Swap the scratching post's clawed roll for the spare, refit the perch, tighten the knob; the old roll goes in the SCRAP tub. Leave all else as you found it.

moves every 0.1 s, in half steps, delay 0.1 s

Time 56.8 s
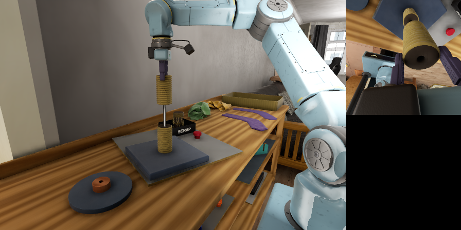C515 R491520410500600500513500599055e573473404

R500576500e503532531
R500568500e501530530
R501552498
R500532500
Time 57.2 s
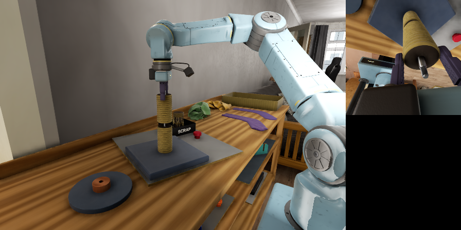C515 R491535410500600500513500599055e573479411

R500514500
hold
hold
R500500500500500500515
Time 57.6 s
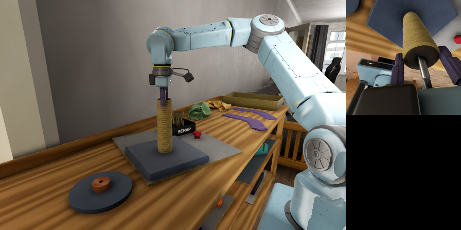C515 R491537410500600500513500599055e573480411

hold
hold
hold
R501496498
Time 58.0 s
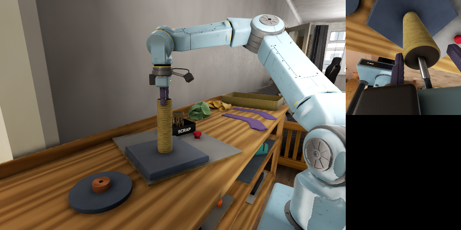C515 R491537410500600500513500599071e573480411

R499486494
R498468493
R498442496
R498422499e500468469
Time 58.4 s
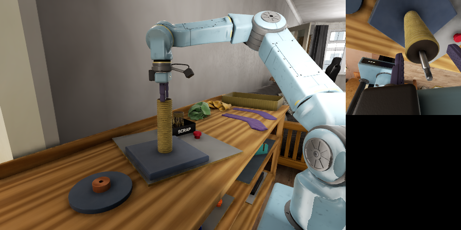C515 R491532409500600500513500599070e573478409

R497410497e495466465
R489422488e484472466
R474452471e472482474
R459490456e460498485
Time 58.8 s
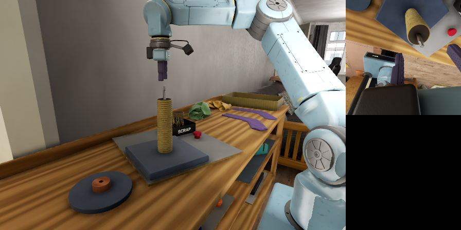C515 R488514406500600500513500599071e569470401

R444524439e447512495
R433544427e435522501
R428554420e424526497
R428558417e420530494
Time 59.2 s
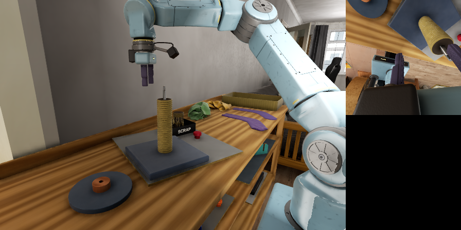C515 R474522391500600500513500599071e555474400

R428558417e415534490
R429562423e415538487
R433572427e419544485
R439584432e422552488
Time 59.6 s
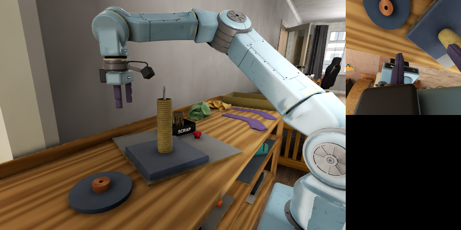C515 R461534375501600500513500599071e542480398

R449592442e431556493
R457602452e436560496
R466612462e445564501
R478608474e457562506
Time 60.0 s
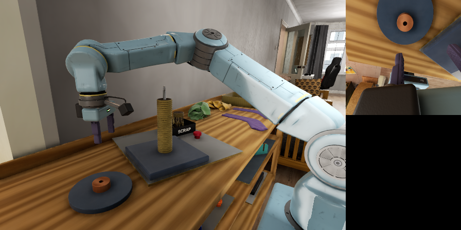C515 R449558362501600500513500599071e523496396

R487598484e470556509
R494578492e480546509
R497554497500498500500e488532508
R498528499e493518505
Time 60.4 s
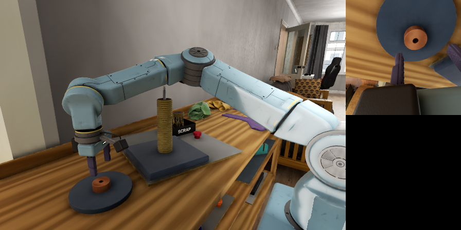C515 R447576360501600500512500599071e517506397

R500512500
hold
hold
R502508501
R502522501
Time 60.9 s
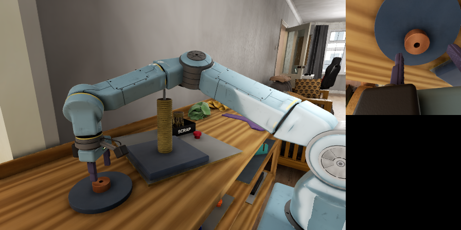C515 R447578360501600500512500599071e517508398

R500538503
R500546503500500503500
R502540504
R502526507500500500469
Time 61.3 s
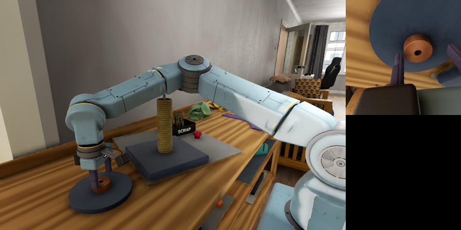C515 R447586360500600500512500599071e516512399

hold
R500502500
hold
hold
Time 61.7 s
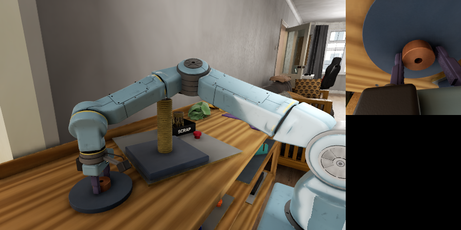C515 R447588361500600500512500599046e516513399

R500500500
R500498500
R500486500500500500490
R500468500e506486499
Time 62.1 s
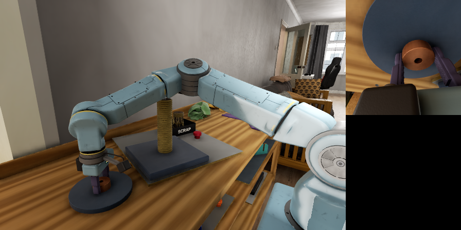C515 R447588361500600500512500599046e516512399

R500436500e514468496
R500410503e519450490
R503386505e526434485
R508374509e531426481
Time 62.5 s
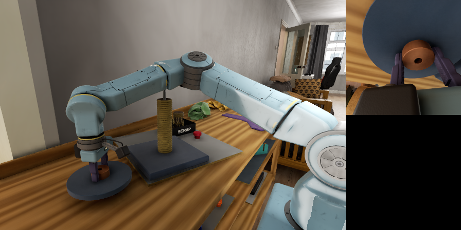C515 R447575361500600500512500599046e518506398

R513370513e535426480
R516368518e539428478
R522372526e542434480
R529372534e549436481
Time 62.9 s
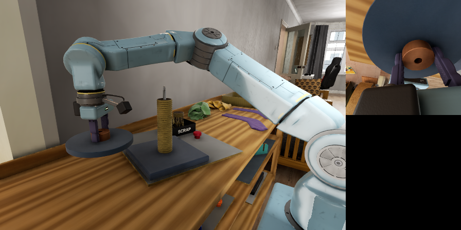C515 R451544365500600500512500599046e529487393

R538380545e555438486
R548392555501500498500e560444490
R559406567e569450498
R570420578e577458504
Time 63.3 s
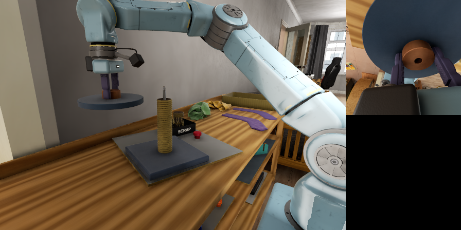C515 R458521373500600500512500599046e538477391

R578444588e582468513
R582462596e586474519
R583482597e585482523
R583498594e583492525
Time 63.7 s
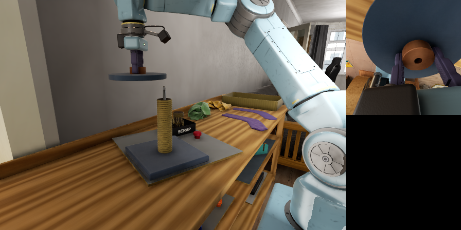C515 R477507395500600500512500599046e560468395

R570514578e569500523
R553522559e550504521
R529528531
R513528513
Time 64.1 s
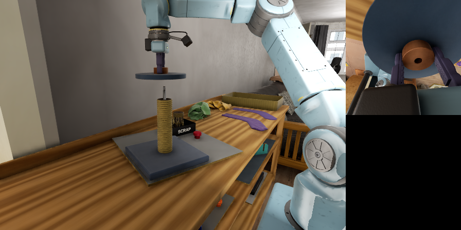C515 R490510409500600500512500599046e571469399

R502518504
hold
hold
hold
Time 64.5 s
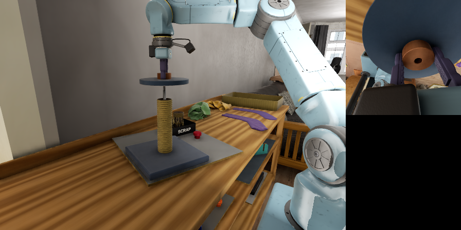C515 R492514411500600500512500599046e572470401

R498508499
R500520497
R498528499
R500530500
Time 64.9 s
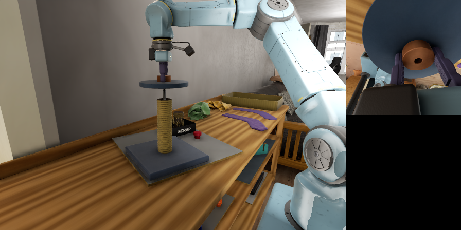C515 R491517411500600500512500599046e572471402

R500540500
R501546498e504522524
R500538497
R500526500
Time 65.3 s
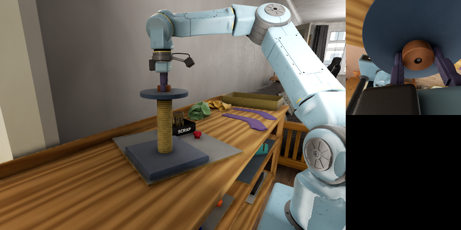C515 R491527411500600500512500599046e573475407

R501512498
hold
hold
R498500499500500500517
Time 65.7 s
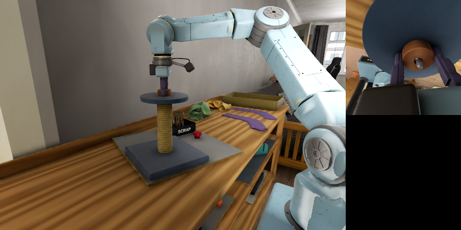C515 R491529411500600500512500599046e573476407

hold
hold
hold
R500498500
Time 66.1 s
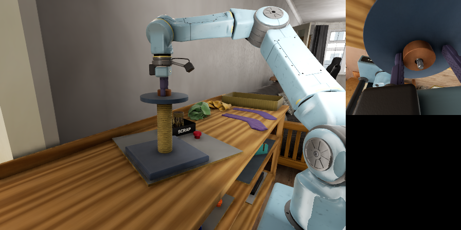C515 R491529411500600500512500599063e573476407

R500488497
R499472494
R499446494
R503428500500496500500e500474472
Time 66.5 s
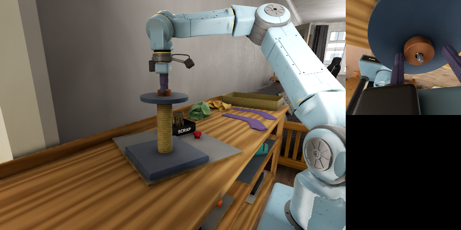C515 R491524410500600500512500599063e573474406

R513440513500480500500e507484482
R526466532500466500500
R545498555500460500500
R564522573500460500500e555514524
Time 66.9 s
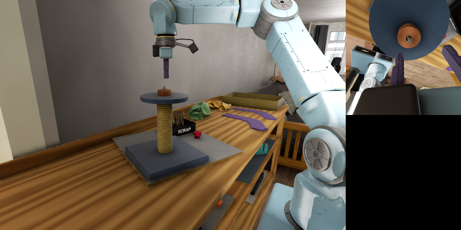C515 R495514415500600500494499600063e575470402

R575534588498462499500e563524531
R580540594498460499500e564528529
R580546592500460500500e562530528
R578556590500460500500e560536531
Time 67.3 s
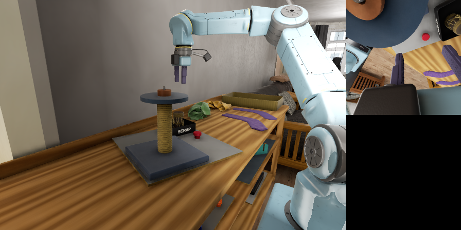C515 R514523436500600500461500592063e591476409

R574568587500460500500e554542532
R566580577500460500500e550548533
R559594567500460500500e545556537
R550608559500460500500e539562537
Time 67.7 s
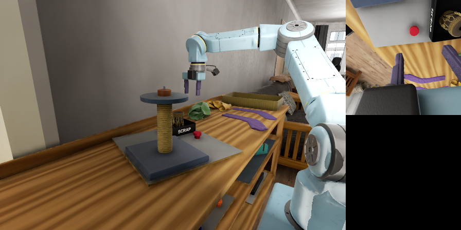C515 R528537452500600500438500579063e599484415

R537616543502460501500e532566537
R527618530502460501500e526570534
R519614521500458500500e519566531
R508594512500460500500e511554525
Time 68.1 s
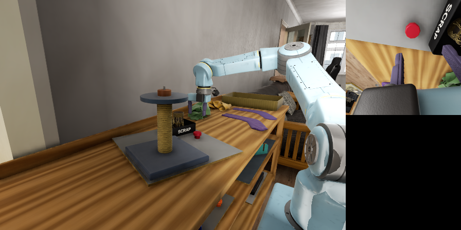C515 R536566462500600500415500552063e607502425

R503568505502460501500e506540518
R502542501500464500500e502524510
R500518500500478500500
R500506500
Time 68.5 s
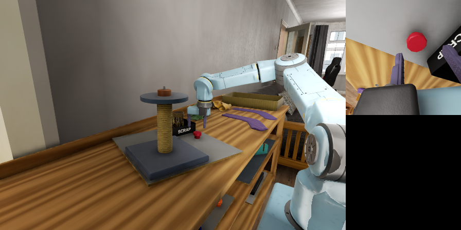C515 R536577462500600500405500530063e608508427

hold
R500498500500500500500
hold
hold
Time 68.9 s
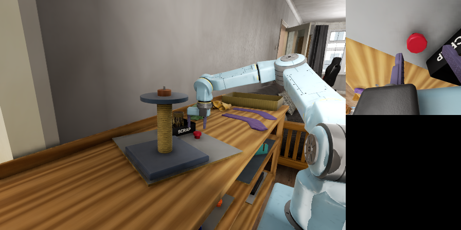C515 R536577462500600500404500529063e608508427

R500512500
R497524500
R494540501
R493550502
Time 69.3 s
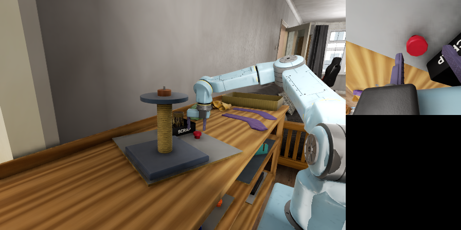C515 R536582462500600500404500529063e607511428

R493542502e495532512
R493526502500500500468
R496512502
hold
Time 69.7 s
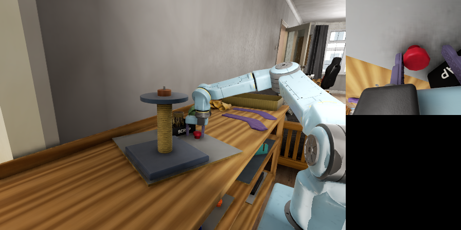C515 R534588463500600500404500529059e606515430

R500500500
hold
hold
hold
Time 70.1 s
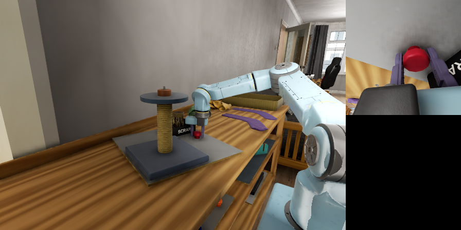C515 R534588463500600500404500529039e606515430

hold
R500498500500500500490
R500486500
R500470500500498500500
R501440498500490500500
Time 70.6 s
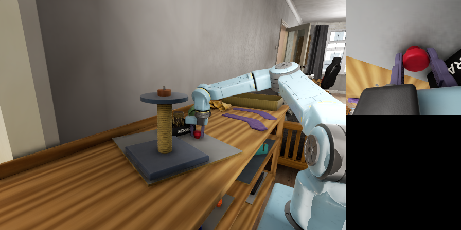C515 R534587463500600500404500529038e606515430

R500414497500480500500e501448480
R495392493500474500500e496440476
R488378490500472500500e489430470
R481374479500472500500e480428465
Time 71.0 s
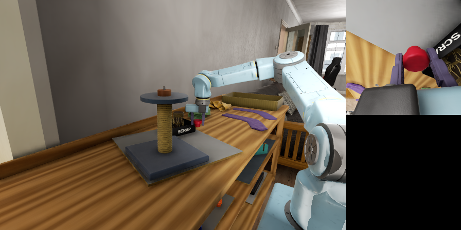C515 R534566462500600500401500514038e605500424

R476374472500472500500e474430463
R468380463498474499500e468434463
R459386456500474497500e462438464
R449396445501472498500
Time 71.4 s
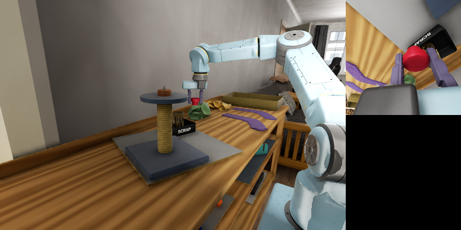C515 R529542456500600500400500496038e601488418

R440404435500472500500
R433422424500472500500
R427438419500472500500e446470474
R422452415498472499500e441480480
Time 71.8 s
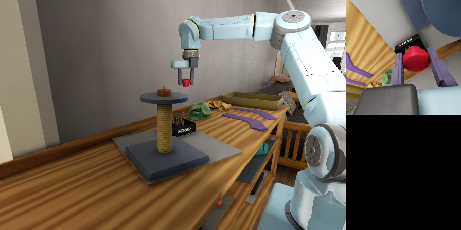C515 R514519440500600501404500471038e588475408

R424466416498474499500e440484482
R435482428500474500500e450492488
R452500445500472500500
R471516469499472502500
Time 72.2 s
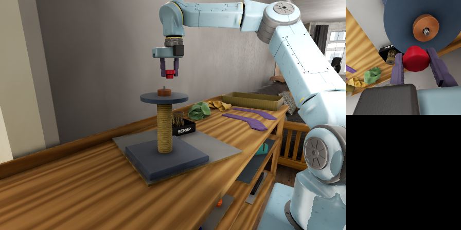C515 R498513422500600500412500452038e577473405

R487524487499474502500
R498516499500484500500
R500506500
hold
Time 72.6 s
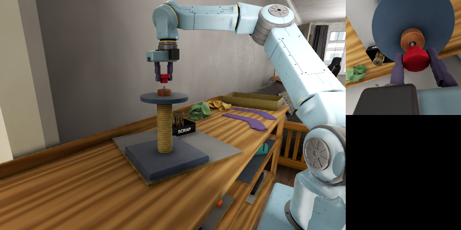C515 R496517420500600500421500439038e576474407

hold
R499508502
R500516500
R502520501
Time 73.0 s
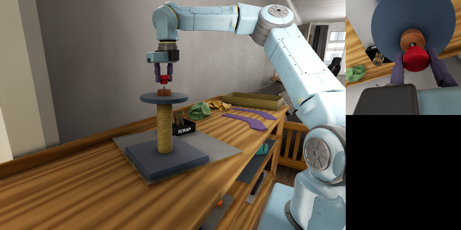C515 R496518420500600500420500439038e576475407

R502518501499504502500
R503514497499524502500e505508509
R504510493500548500500e506498499
R505506488500574500500e502466466
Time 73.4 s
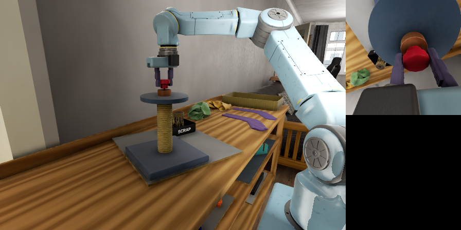C515 R496521419500600500414500450038e577476409

R504504485500594500500e494436428
R501506483501602498500e483426408
R498504483501600498500e480444424
R497504485500600500500e484468450
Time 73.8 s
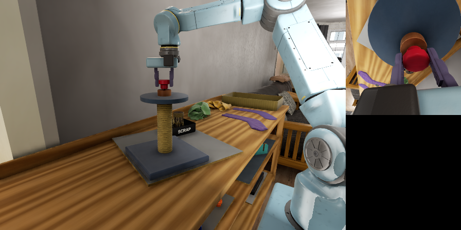C515 R497521416499600500403499526038e575463392

R493504486500600500500e484482466
R490504487500602500500e480486473
R488504490500604500500e479490478
R486504491498602499500
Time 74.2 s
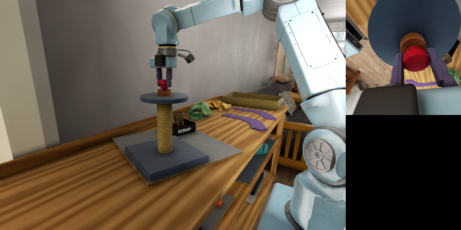C515 R495521413499600500441499580038e572460387

R485506496498602499500
R483506499501606498500
R483506502500608497500
R483506504500606500500e477502494
